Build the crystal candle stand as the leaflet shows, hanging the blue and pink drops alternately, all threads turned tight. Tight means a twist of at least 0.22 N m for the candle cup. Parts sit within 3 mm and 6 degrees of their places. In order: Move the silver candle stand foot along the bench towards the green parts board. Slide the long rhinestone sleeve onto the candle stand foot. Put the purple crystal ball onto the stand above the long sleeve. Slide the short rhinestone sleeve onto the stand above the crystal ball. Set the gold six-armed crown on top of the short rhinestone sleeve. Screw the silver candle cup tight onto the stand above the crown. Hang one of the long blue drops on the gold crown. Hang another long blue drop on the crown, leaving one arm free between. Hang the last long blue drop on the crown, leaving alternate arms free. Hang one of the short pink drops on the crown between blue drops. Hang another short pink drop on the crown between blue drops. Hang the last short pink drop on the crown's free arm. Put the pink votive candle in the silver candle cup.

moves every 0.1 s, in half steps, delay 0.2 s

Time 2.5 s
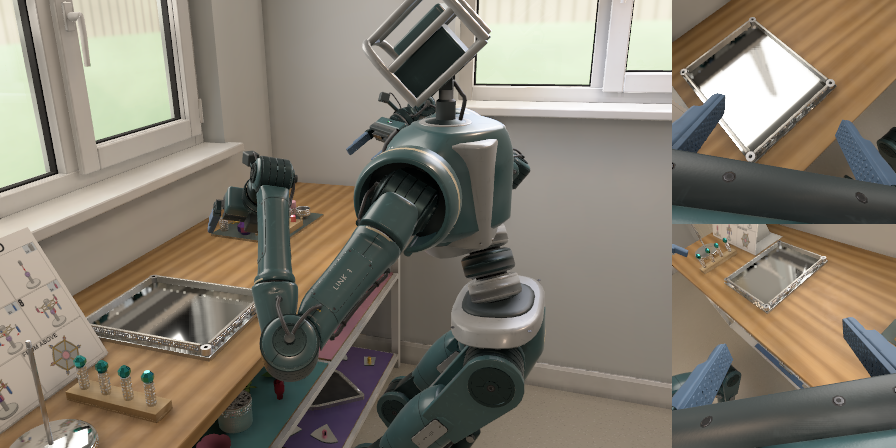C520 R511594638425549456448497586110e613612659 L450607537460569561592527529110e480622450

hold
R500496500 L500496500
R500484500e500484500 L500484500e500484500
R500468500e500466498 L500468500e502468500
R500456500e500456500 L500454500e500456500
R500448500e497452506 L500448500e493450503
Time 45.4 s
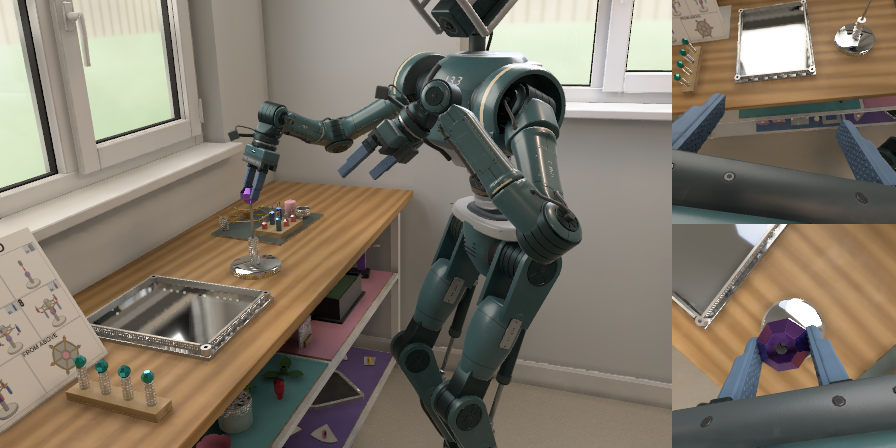C520 R438617632468593480447500585043e496593701 L508581542431569522552527581110e587595494

R502544500
R500558500
R500562500
R500564498
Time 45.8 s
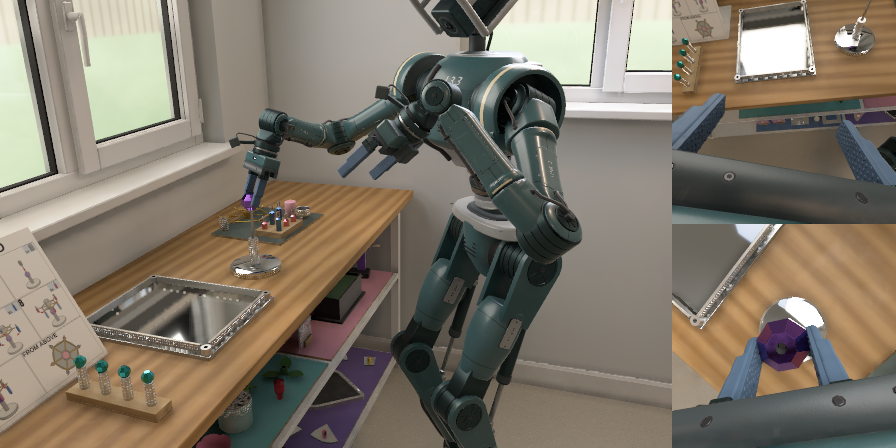C520 R438623632468593480447500585043e497594701 L508581542431569522552527581110e587595494

R500562500
R502552500
R500540500
R500526498
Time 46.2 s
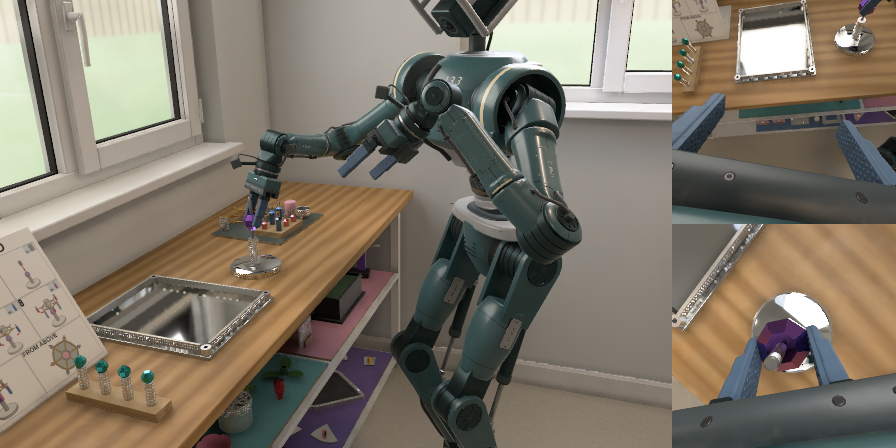C520 R438637633468593480447500585043e500599702 L508581542431569522552528581110e587595494

R500516500
R500508500
hold
R500504500
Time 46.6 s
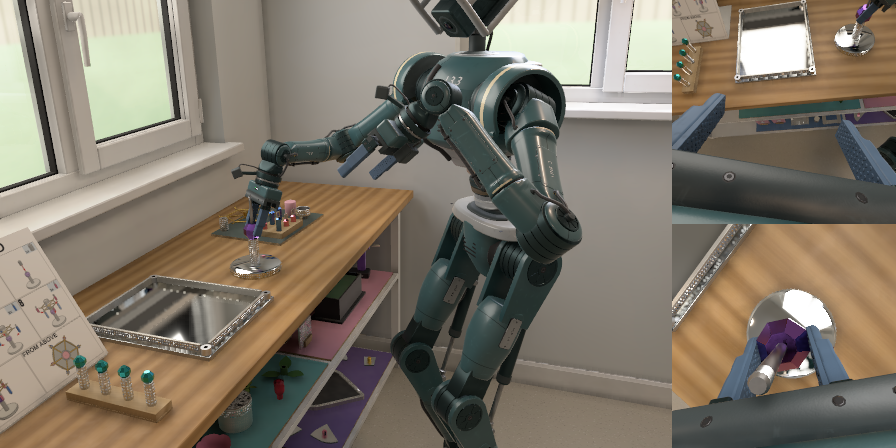C520 R438642633468592480447499585044e502601701 L508581542430569522552528581110e587595494

hold
R500504500500500498520
hold
hold
hold
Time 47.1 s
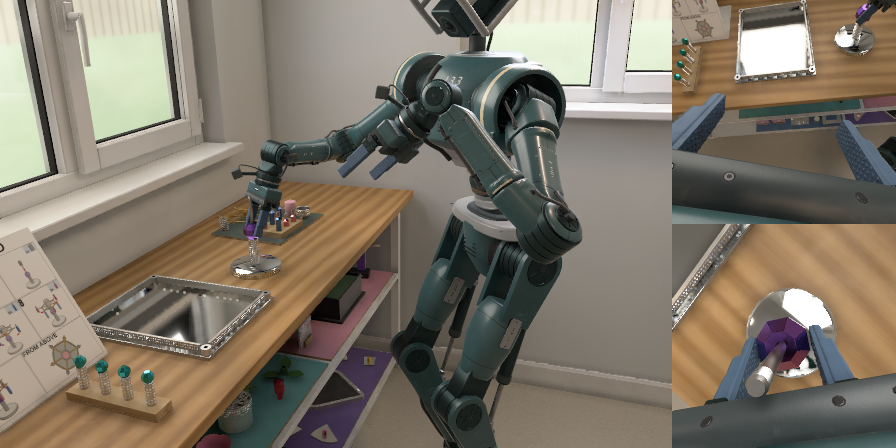C520 R438643633468593480447500585053e502601701 L508581542431569522552527581110e587595494

hold
hold
R509476506
R516450511
R521440520500502500500
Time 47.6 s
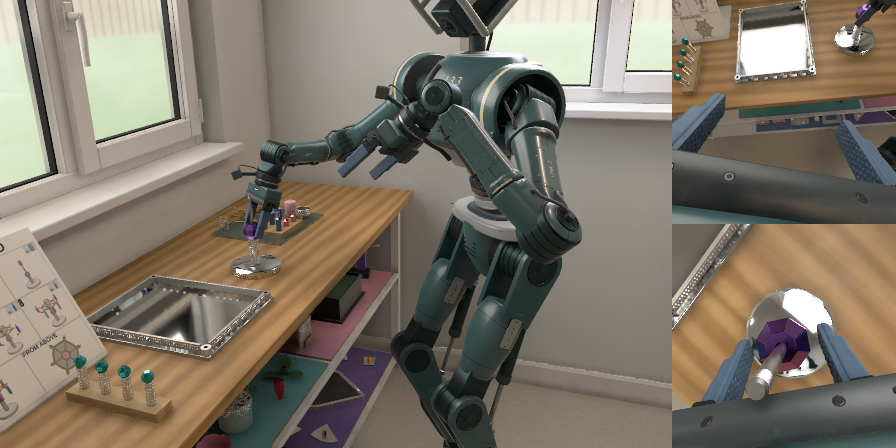C520 R438642632468593480447500585063e502601701 L508581542431569522552527581110e587595494

R520446532500504500500
R516462556500506498500
R509478579500508498482
R498496597500510498500
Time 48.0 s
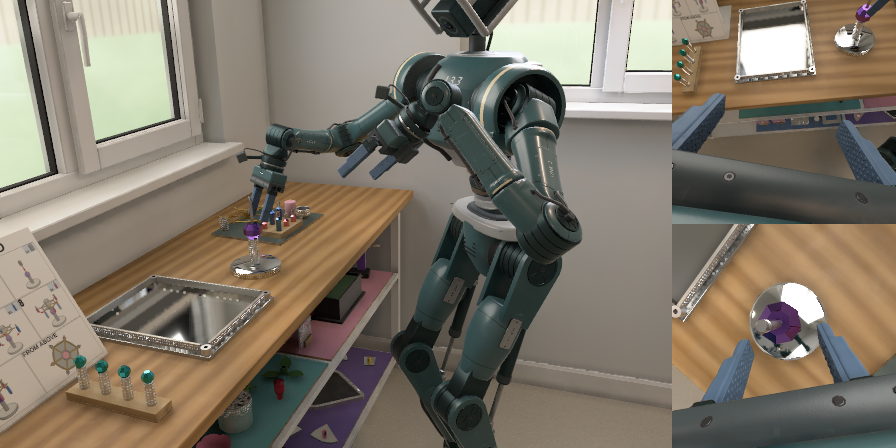C520 R442632636468593481448500585063e502597707 L508581542430569522552528581110e587595494

R486508605502512498500
R474518605502514500500
R466522603500516500500
R458526602500518500500
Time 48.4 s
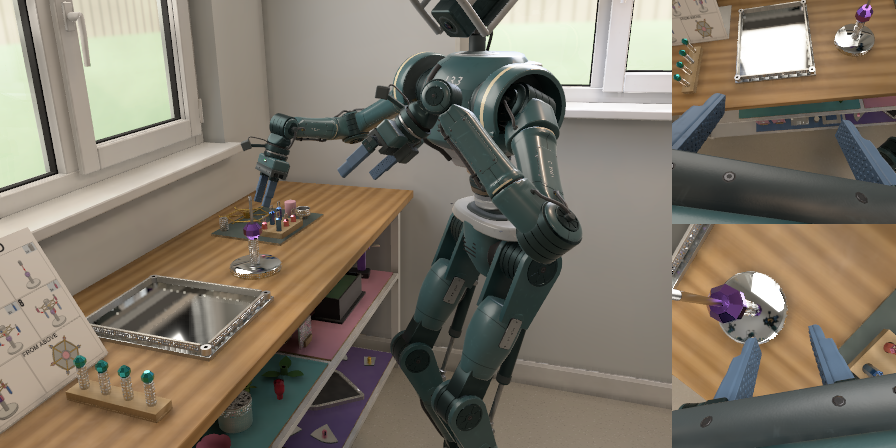C520 R442629657468593484455500589045e509589720 L508581542431569522552527581110e587595494

R451528596500520502500
R445530593499520504500
R442530591499522504500
R436530590499524506500
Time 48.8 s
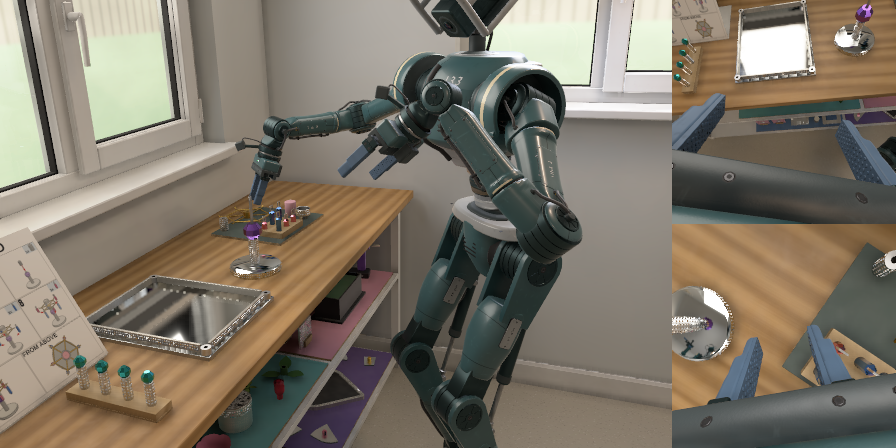C520 R433634679465593488467500594045e514585727 L508581542431569522552527581110e587595494

R431532583499524506500
R428534578501526506500
R428538570500526508500
R442536550501522506500
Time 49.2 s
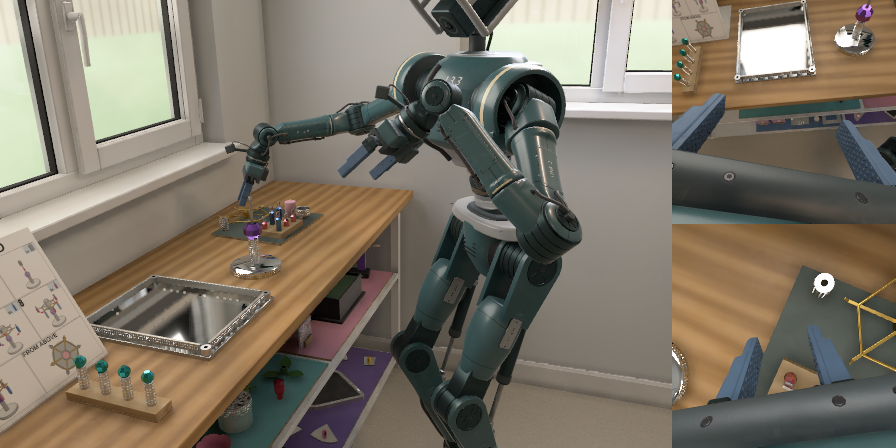C520 R419640699460591493484500599045e513586725 L508581542431569522552528581110e587595494

R459532531501516504500
R477518512501510504500
hold
hold
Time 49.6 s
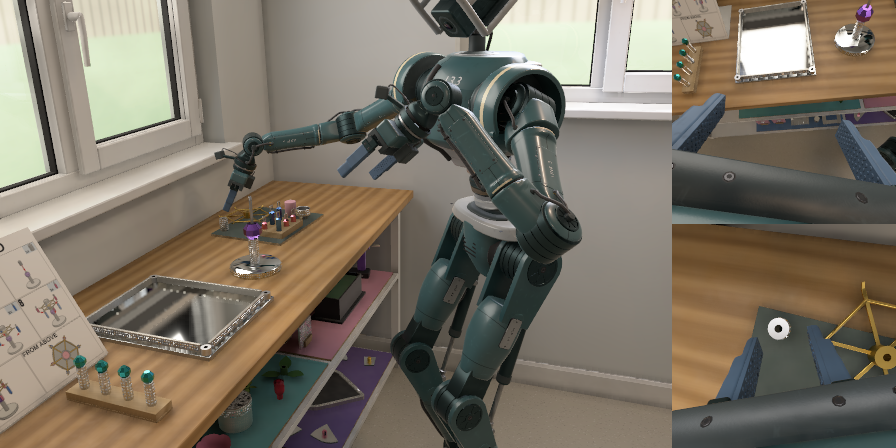C520 R407648711456590500500500600045e506591717 L508581542431569522552528581110e587595494

hold
hold
hold
R498520491
R493540484
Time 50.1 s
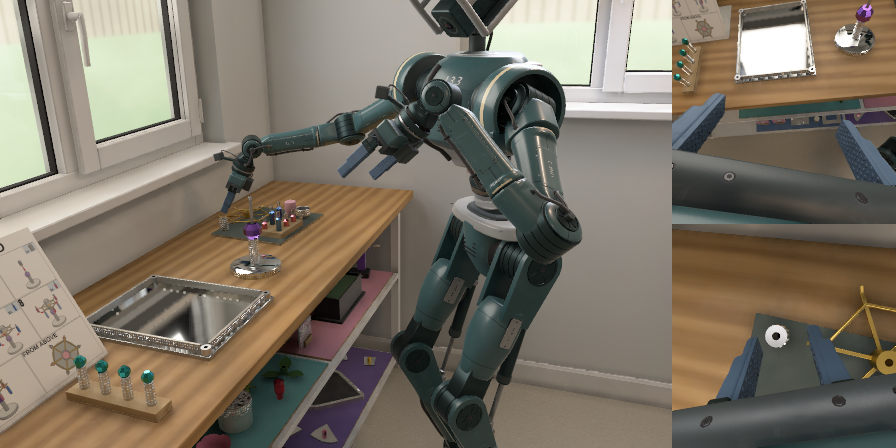C520 R406648711454589501502500600045e506591716 L508581542431569522552528581110e587595494

R489548486
R489542492
R493530497
R496520499
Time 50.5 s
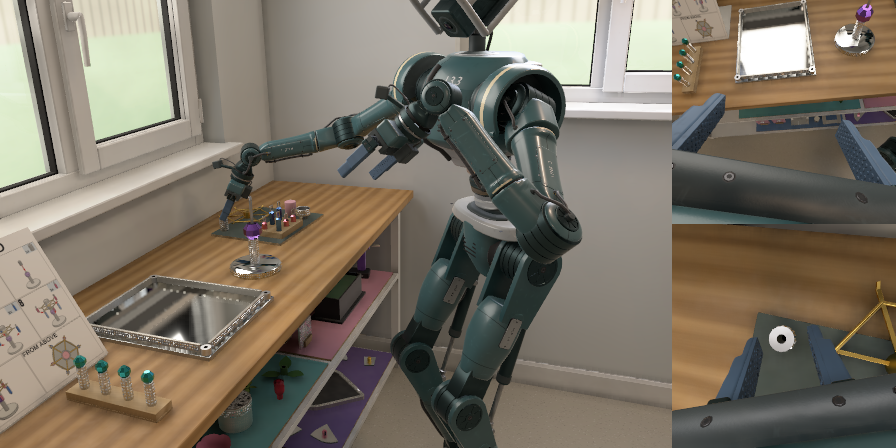C520 R405655709455589501502500600045e504594712 L508581542431569522552527581110e587595494

R498510500
hold
hold
R500500500500500500460
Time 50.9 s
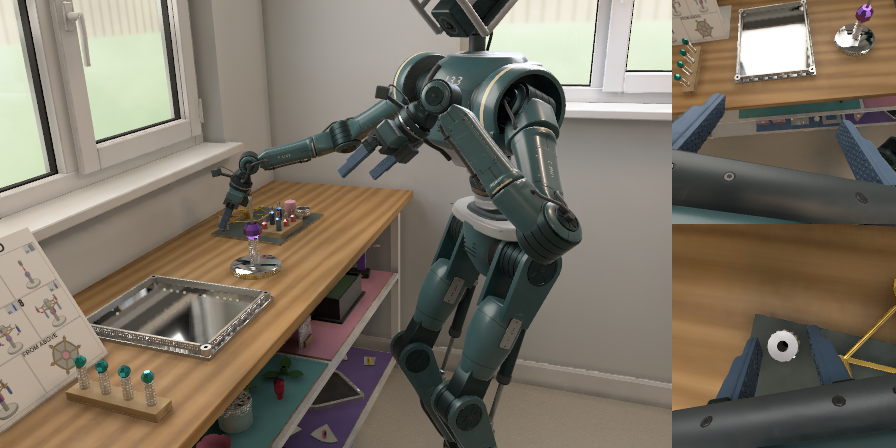C520 R404660708454589501502500600045e502595708 L508581542431569522552528581110e587595494

R500500500500500500460
R500500500500500500460
R500500500500500500466
hold
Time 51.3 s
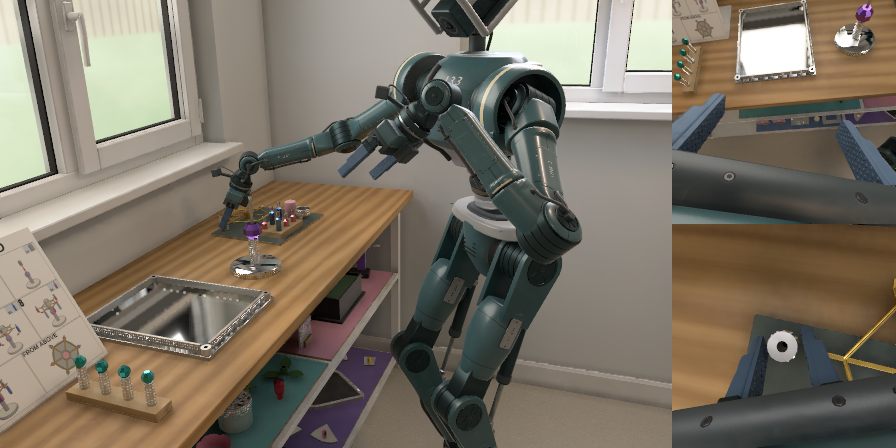C520 R404660708454589501502500600030e502595708 L508581542431569522552528581110e587595494

hold
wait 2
R500476502
R500452500500498500500
R506434489500494500500e513486529
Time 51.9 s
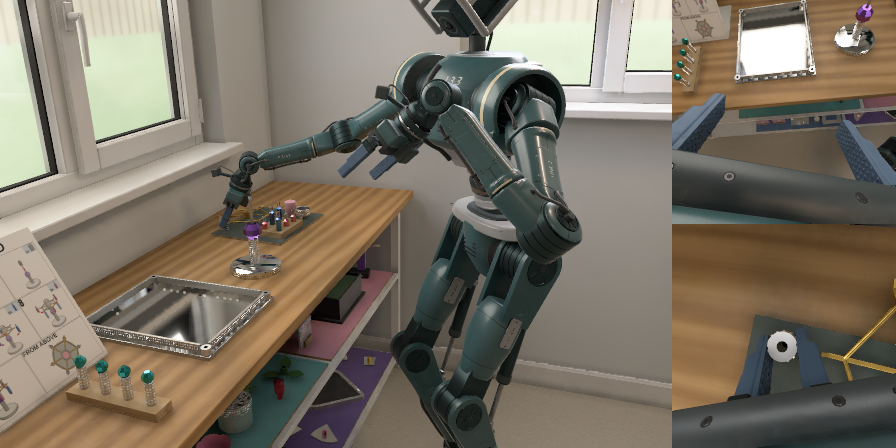C520 R404660708454589501502500600023e502595708 L508581542431569522552528581110e587595494

R517430475498490500500e518488532
R529428455500486500500
R536428438500482502500
R543432427500480502500
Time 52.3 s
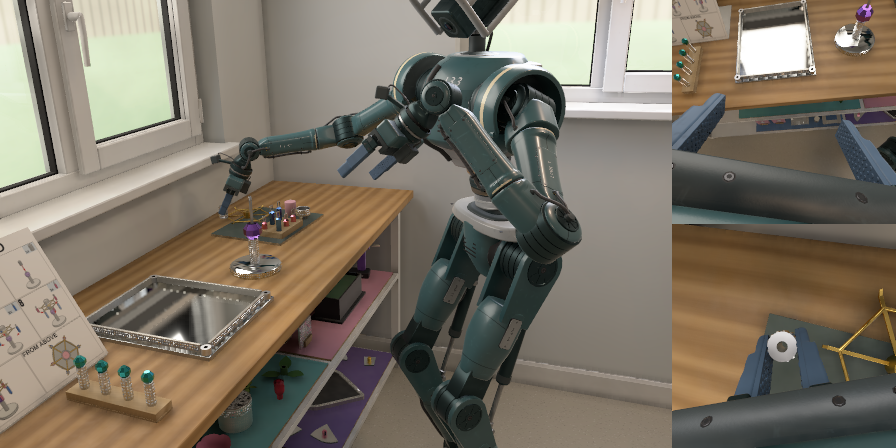C520 R405647706454589499497500600023e505592714 L508581542431569522552527581110e587595494

R545436423498480500500
R546440419498480500500
R546442417500480500500
R547448415500478500500
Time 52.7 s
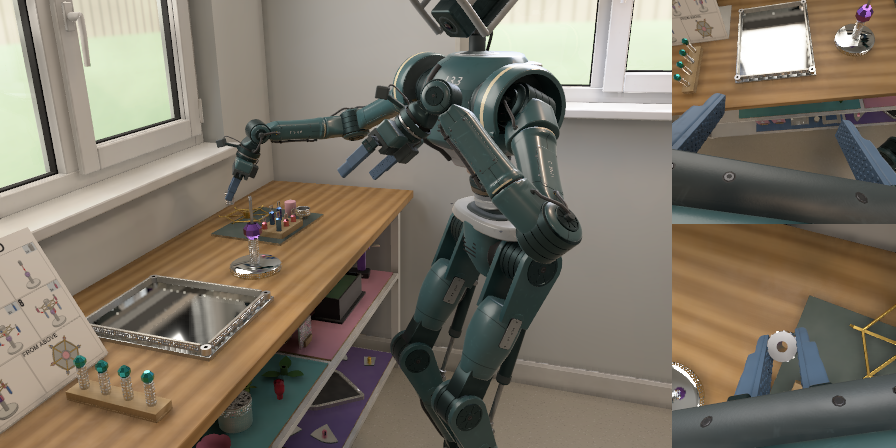C520 R414633691454589493484500599023e509588721 L508581542431569522552528581110e587595494

R547448413500478500500
R546450411500478500500
R546454411498478500500
R546458409498476498500
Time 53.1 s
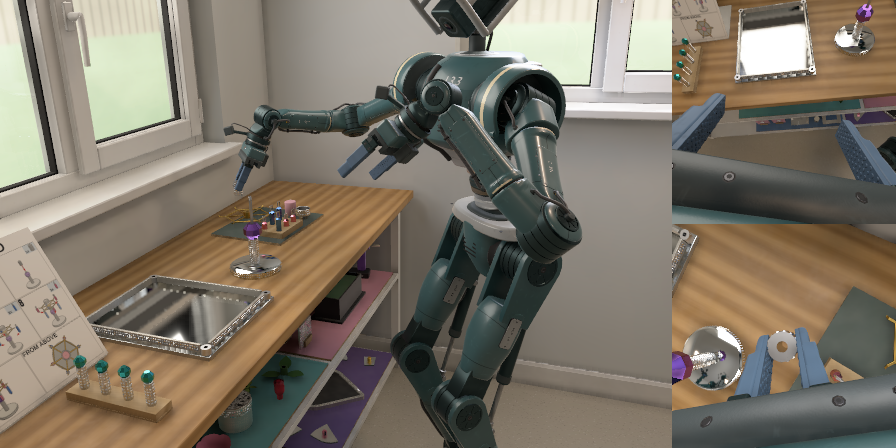C520 R424621672456588486468499595023e509586722 L508581542431569522552527581110e587595494

R546462407500476498500
R546468407500478500500
R544474409500478500500
R534488427500482500500
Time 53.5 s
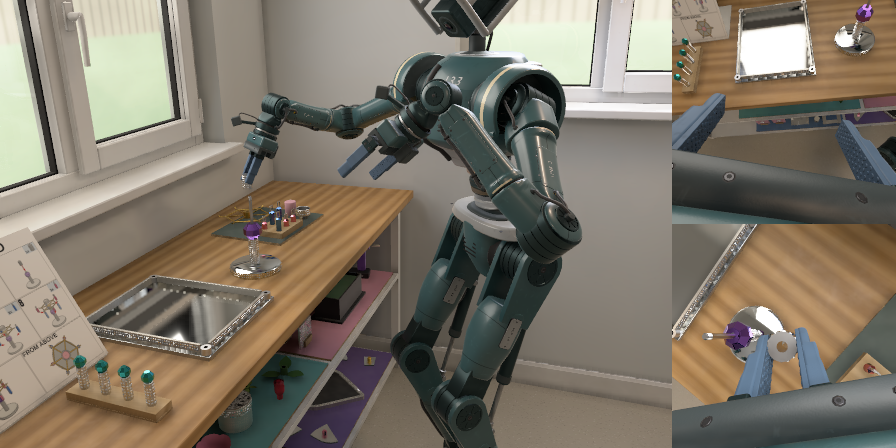C520 R434612652460589478452500588023e504587717 L508581542431569522552528581110e587595494

R524500448500486500500
R514504472
hold
hold
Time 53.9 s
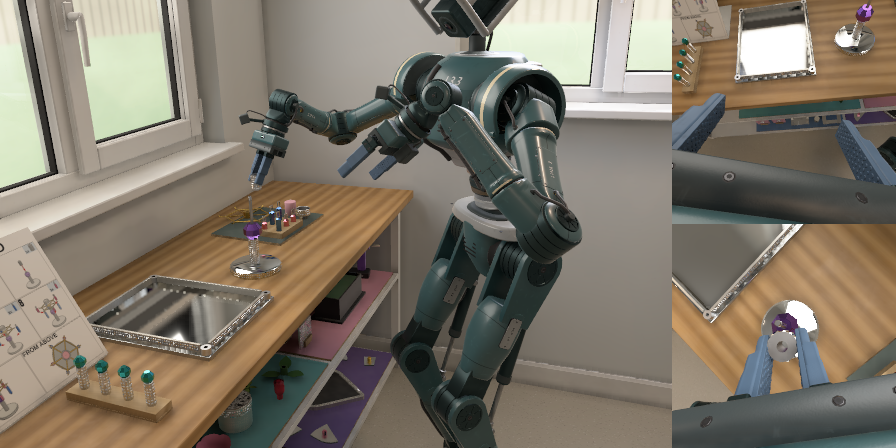C520 R442609636463589473441499581023e499589709 L508581542431569522552528581110e587595494

hold
hold
R485504493
R470508486
R472512486
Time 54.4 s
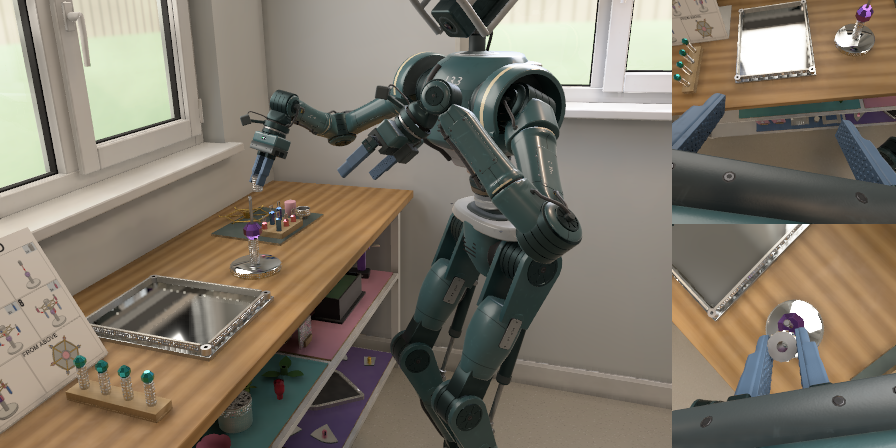C520 R443609635463589473440500580023e499590709 L508581542431569522552528581110e587595494

R483514493
R494514497
R500514498
hold
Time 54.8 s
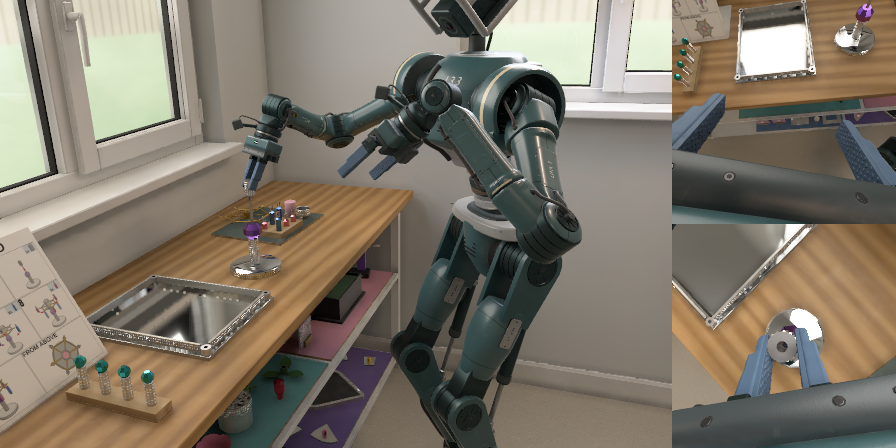C520 R438612632463589473440500580023e497591705 L508581542431569522552527581110e587595494

R500502500
hold
hold
R498504502493498495500
R497508504488498490500
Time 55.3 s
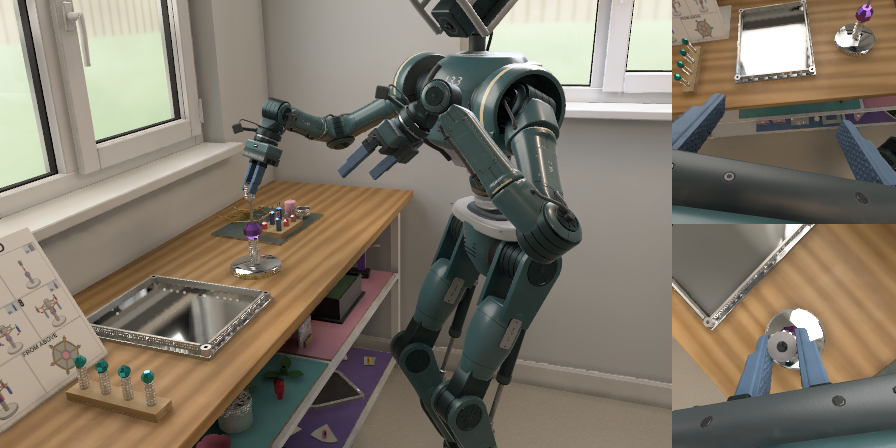C520 R438614632463589473440500580023e497591705 L508581542431569522552528581110e587595494

R499510504491500492500
R500510502
R500512500507500505500
R500510498513500509500
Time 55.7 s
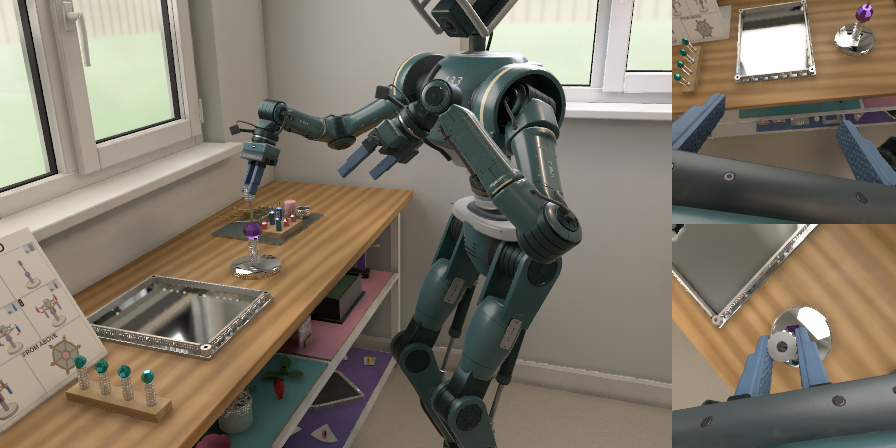C520 R437614632468589467440507579023e498592706 L508581542431569522552528581110e587595494

hold
R500500498502500502500
R500500500
hold
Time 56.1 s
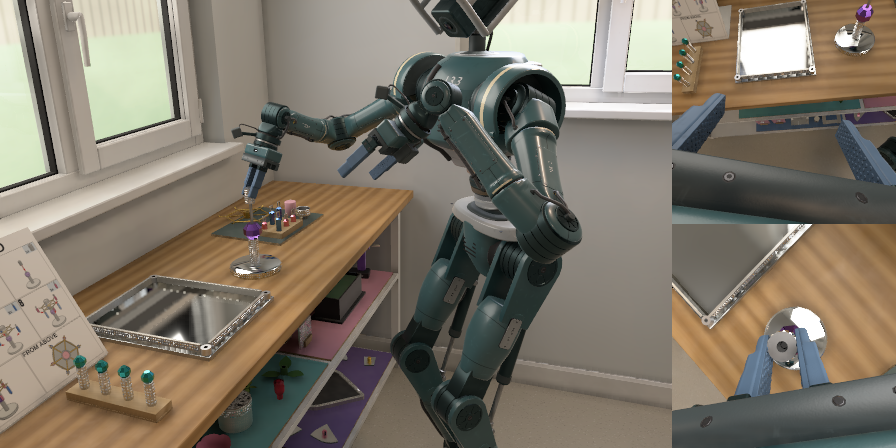C520 R437617632464589472440501580023e498592705 L508581542431569522552527581110e587595494

R500502500
R500518500
R500536500
R500548498
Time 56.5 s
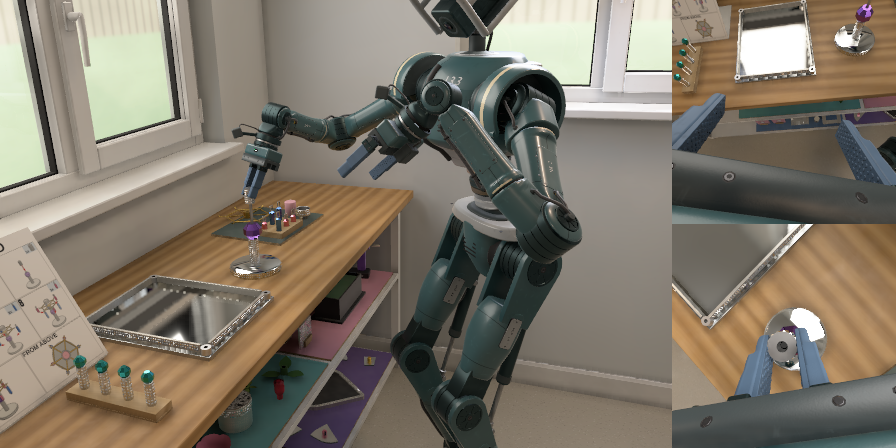C520 R437617632464589472440500580023e498592705 L508581542431569522552528581110e587595494

R500550500
R500540500
R500528500
R500520500
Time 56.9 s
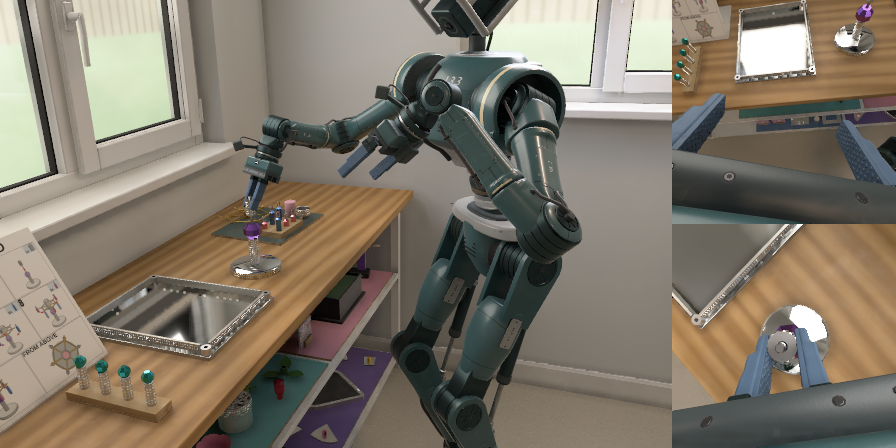C520 R437625632464589472440500580023e500595706 L508581542431569522552528581110e587595494

R500514500
R500508500
hold
hold
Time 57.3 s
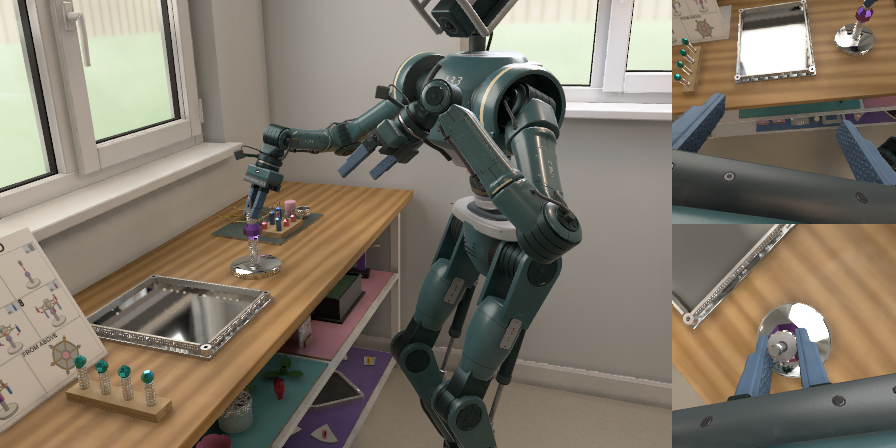C520 R437630632464589472440500580023e502597706 L508581542430569522552528581110e587595494

R500508500500500498521
hold
R500504498
hold
hold
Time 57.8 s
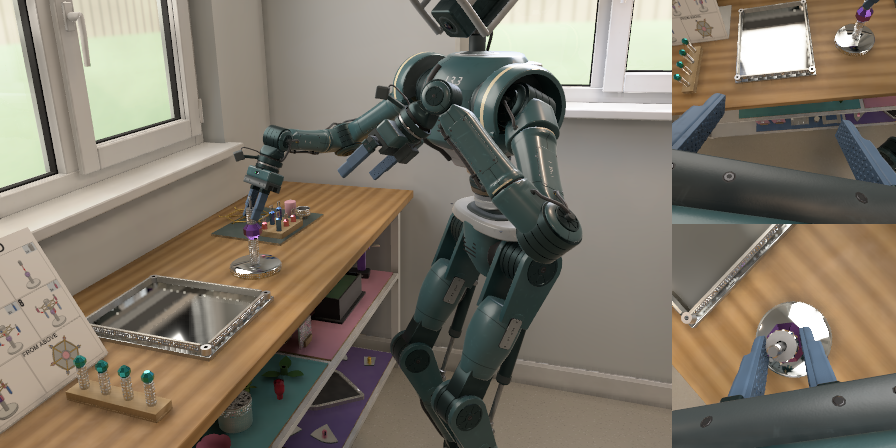C520 R437632632464589472440500580036e502597706 L508581542431569522552527581110e587595494

hold
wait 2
R509476508
R517454516
R520446522502504500500
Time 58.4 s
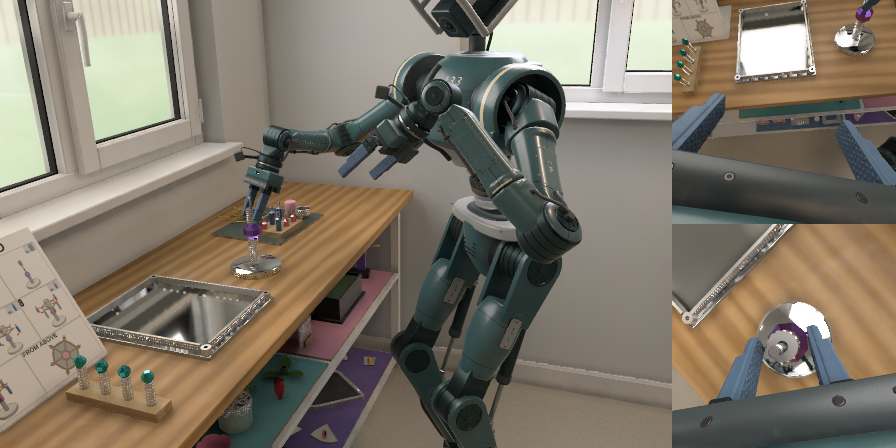C520 R437631632464589472440500580044e502597706 L508581542431569522552528581110e587595494

R523456529502508498500
R522478547503512496500
R518502567503516494504e530488544
R510520587503520494500
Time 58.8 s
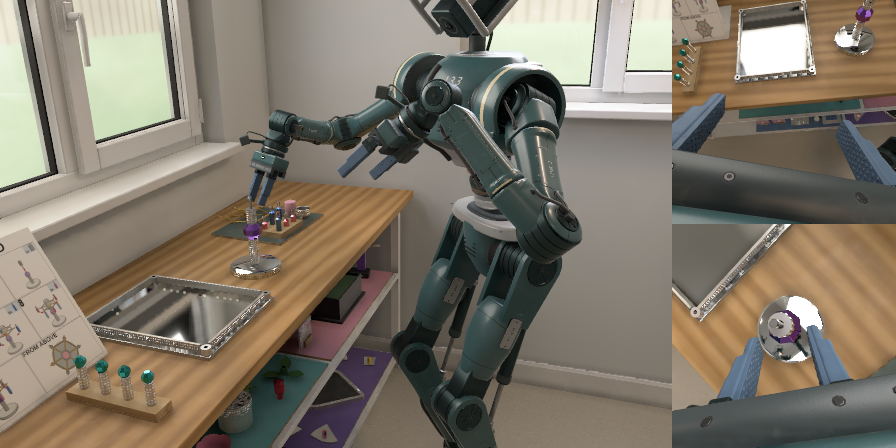C520 R442621636463589474442500582044e502593711 L508581542431569522552527581110e587595494

R502532598503524494500
R495536603501524496500
R489538602501524496500
R482536603503524496500
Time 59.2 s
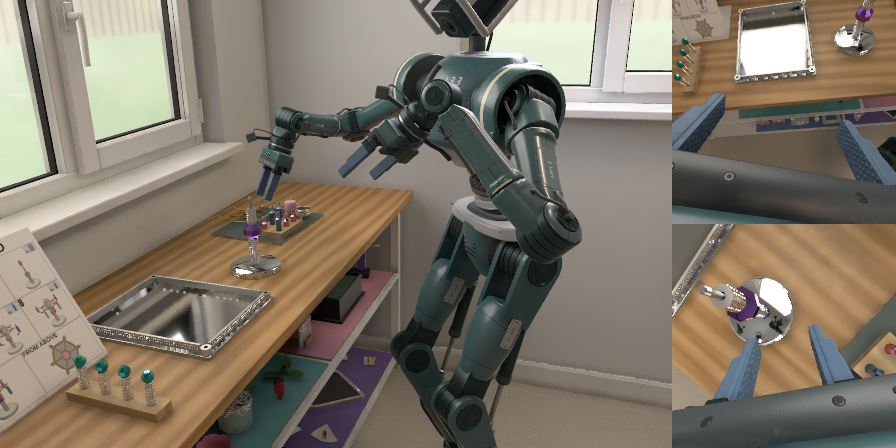C520 R444623652463591480453500588048e510588722 L508581542431569522552527581110e587595494

R478536602503524496500
R476536601500524498500
R477534599500524500500
R475534601500524500500
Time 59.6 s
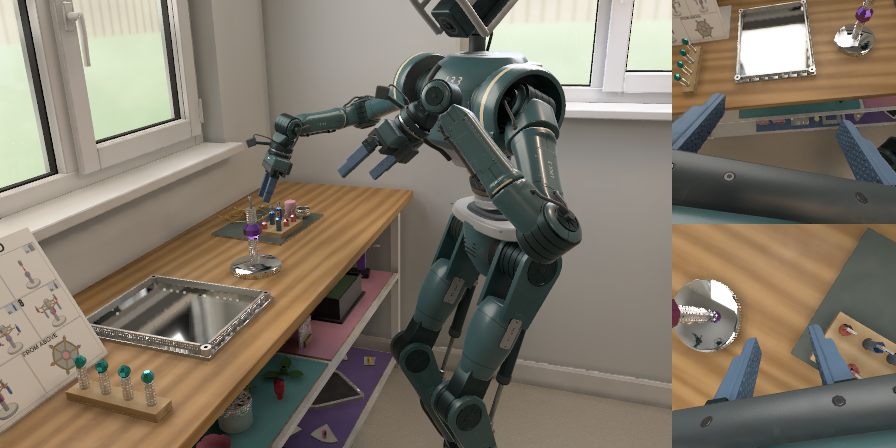C520 R441632677463592489472500596048e518581731 L508581542431569522552527581110e587595494

R471532600500524500500
R469532600500524502500
R467530599502524502500
R464530601502524502500
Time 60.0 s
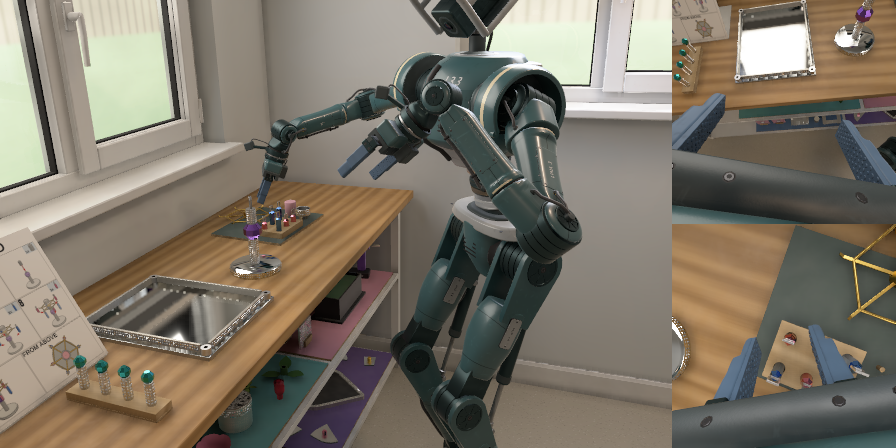C520 R435639699461592495490501599048e522576735 L508581542431569522552527581110e587595494

R463530597501522504500
R463532597501522506500
R462530591501522506500
R468528571501518504500
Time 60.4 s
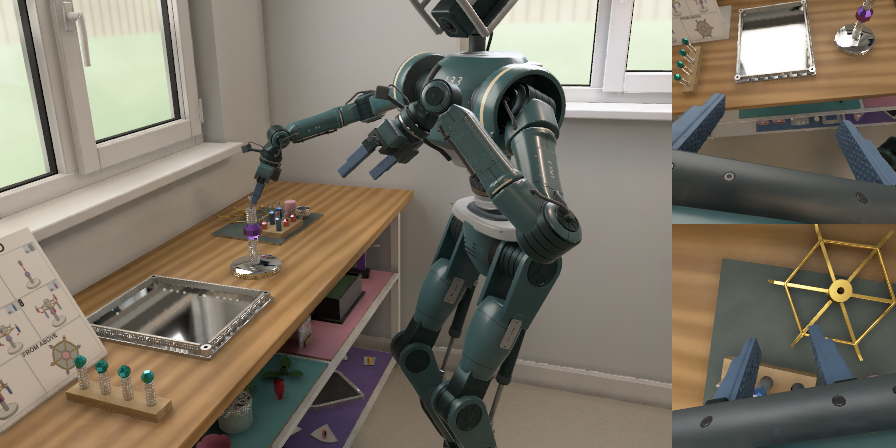C520 R427645721459591503507500600048e522579734 L508581542431569522552527581110e587595494

R477524546503512505500
R488514522
hold
hold
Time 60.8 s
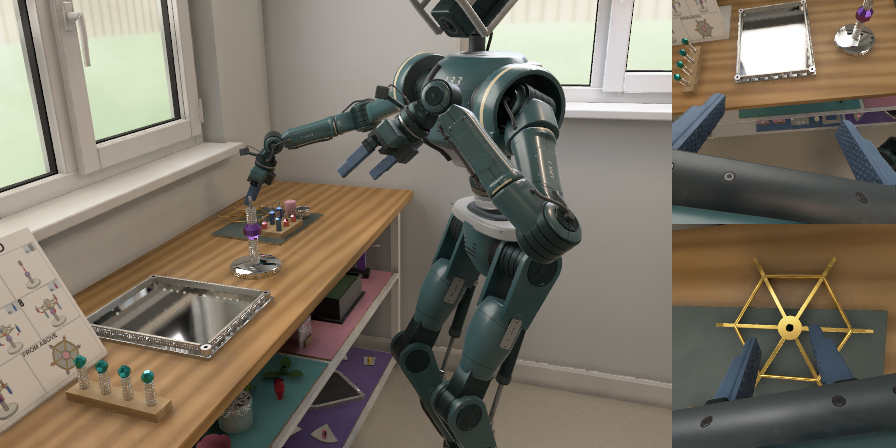C520 R421651737456589509520500598048e518585730 L508581542431569522552527581110e587595494

R500500498500500500500
R498504500
R494516499
R490530500
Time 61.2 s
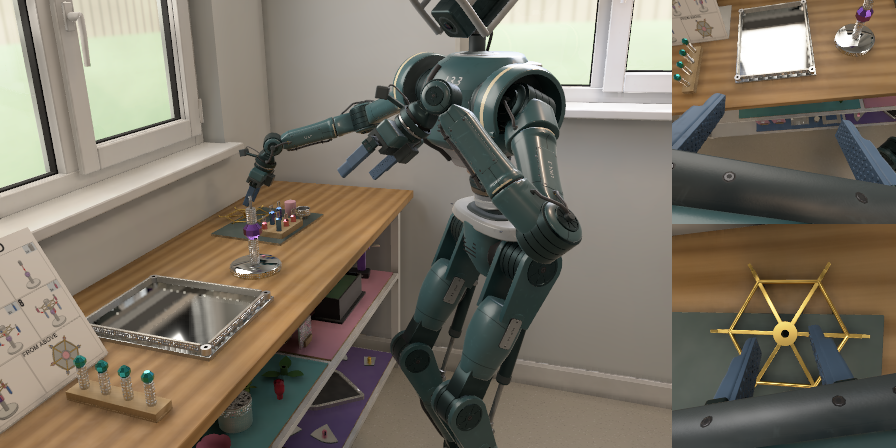C520 R420651738456589509521500598048e518585729 L508581542431569522552528581110e587595494

R488534500
R492532500
R494522501
R496516501
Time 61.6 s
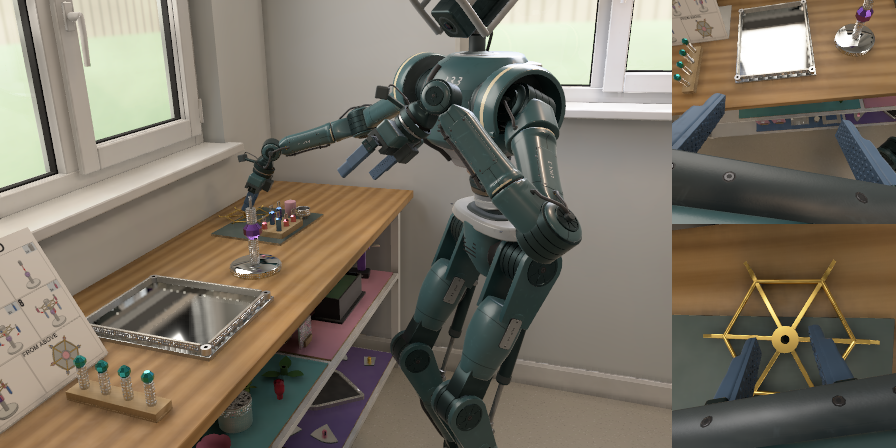C520 R419656738456589509521500598048e515589726 L508581542431569522552528581110e587595494

hold
hold
R502500500500500500460
R502500500500500500460
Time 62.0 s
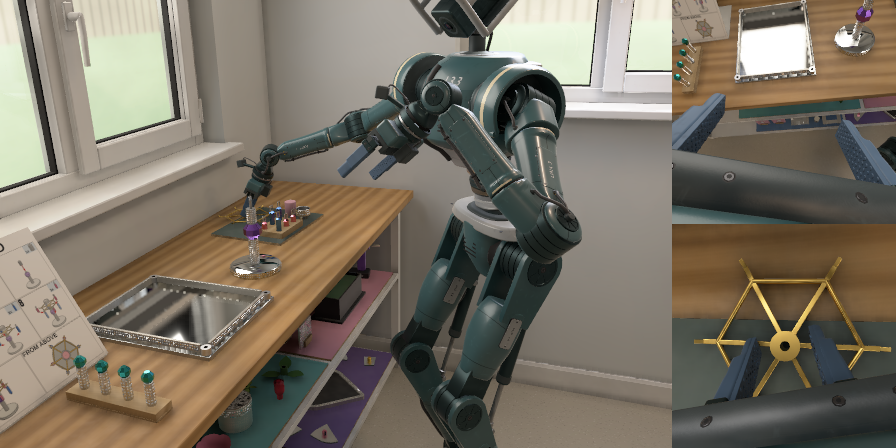C520 R418660738456589509521500598048e514591723 L508581542431569522552528581110e587595494

R500500500500500500460
R500500500500500500462
hold
hold
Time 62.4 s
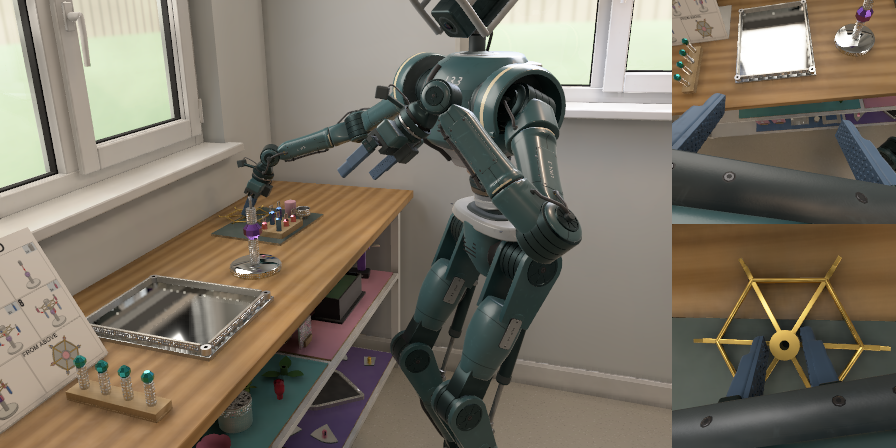C520 R418660738456589509521500598029e514591723 L508581542431569522552528581110e587595494

hold
hold
R500474498498500498500
R503444493499498494500
R508418479498496489500
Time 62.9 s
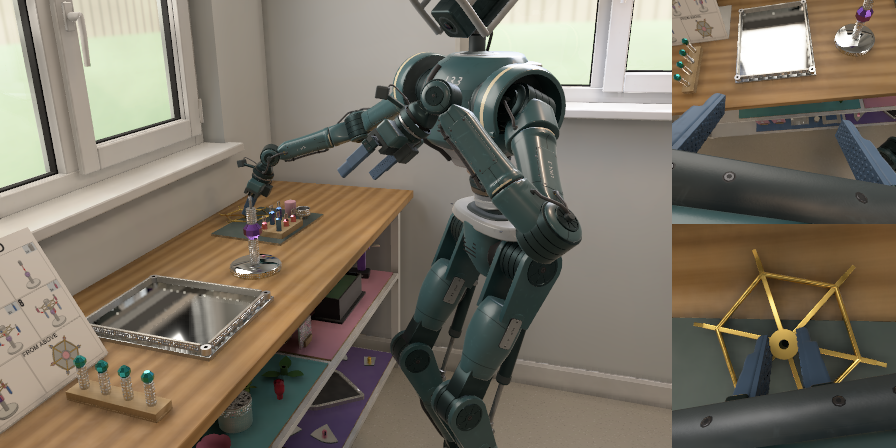C520 R418660738456589510521500598025e514591723 L508581542431569522552528581110e587595494

R515408462497496483500
R522406449497494483500
R524412437497492485500
R526418430497490485500
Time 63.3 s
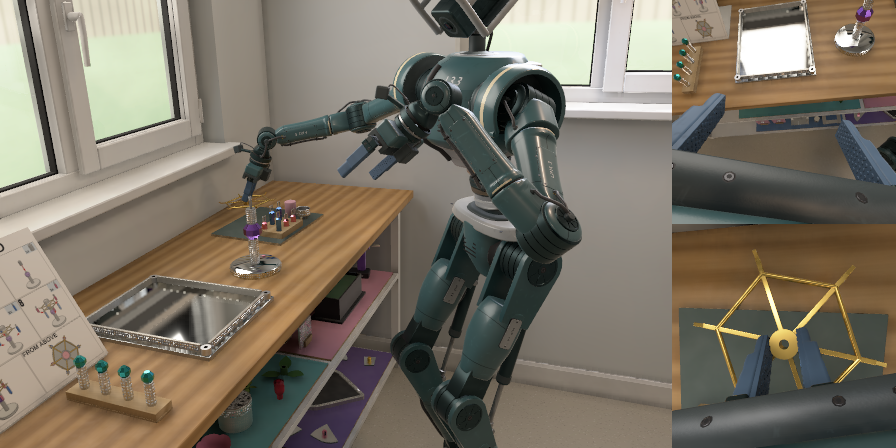C520 R420645734463593507519500598025e514583728 L508581542431569522552528581110e587595494

R525424423498490487500
R526430417500488492500
R527434413499486494500
R525440411499486496500
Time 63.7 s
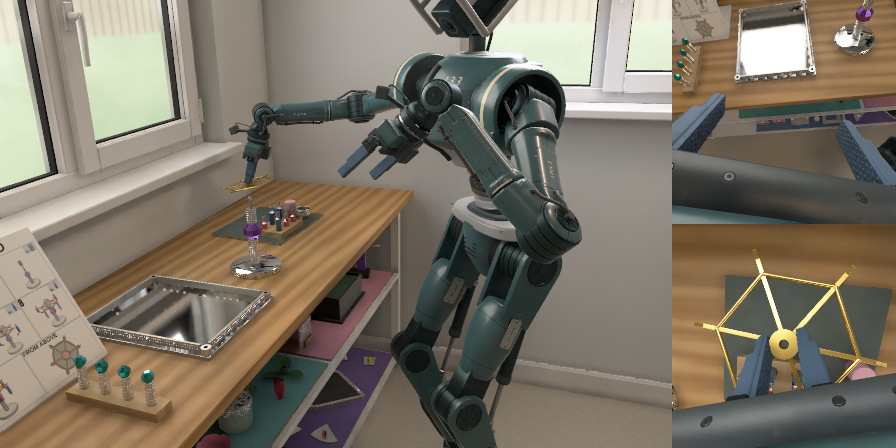C520 R425629721471596504513500599025e514577730 L508581542431569522552528581110e587595494

R524446407499486496500
R523452401500484498500
R523458401500482502500
R524464399497480504500
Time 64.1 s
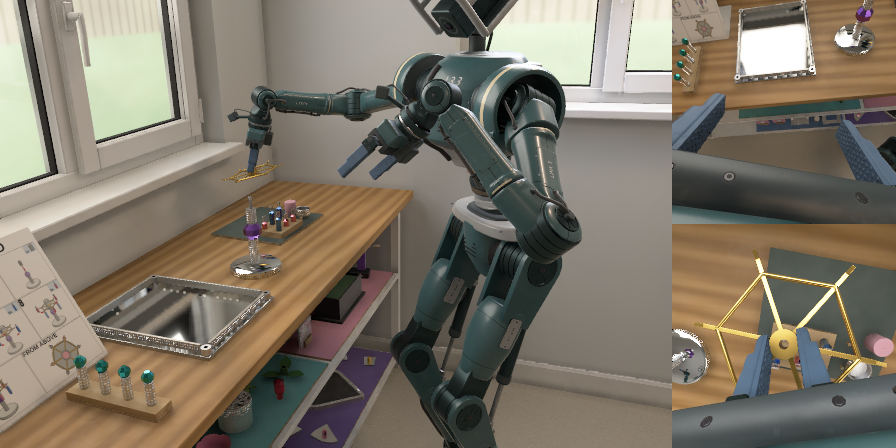C520 R431615699476597501502500600025e511576729 L508581542431569522552528581110e587595494

R524468397497480506500
R520476396498480508500e469524461
R520482394498478510500e469528457
R521490392496476511500
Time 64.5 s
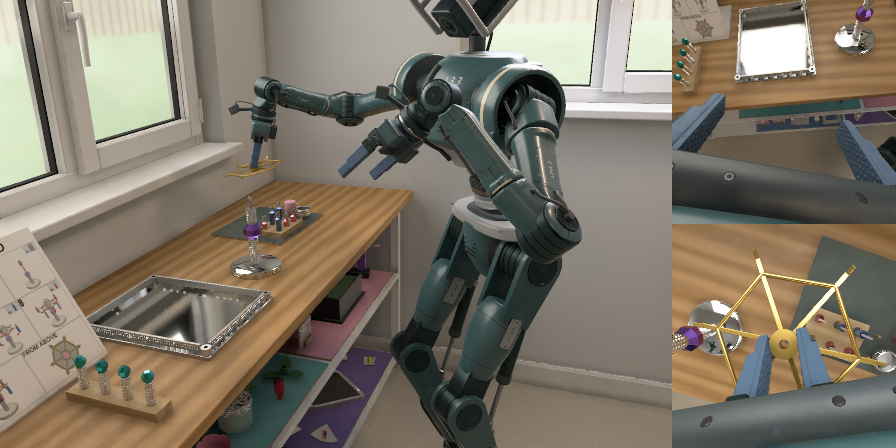C520 R436607677474596497488500599025e506579723 L508581542431569522552528581110e587595494

R519498392495476513500
R517508391495474515500
R516516397493474517500
R512520419493480513500
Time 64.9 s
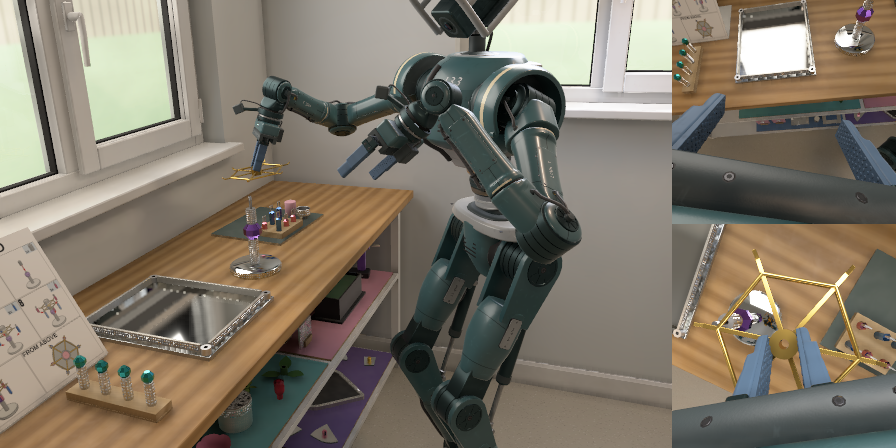C520 R440605653467594490471500596025e499584714 L508581542431569522552528581110e587595493

R509522445494484509500
R503512472
R502504492498498502500
hold
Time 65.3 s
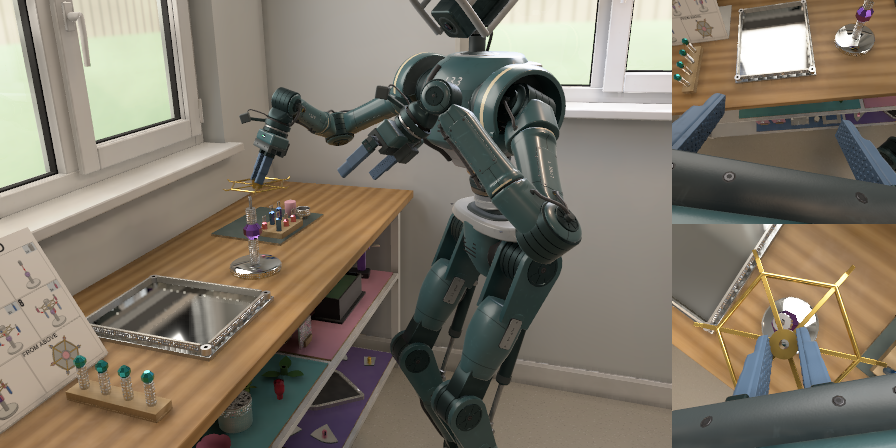C520 R443609635460590480456500590025e497589707 L508581542431569522552528581110e587595493

hold
R485504495
R469508490
R473512491
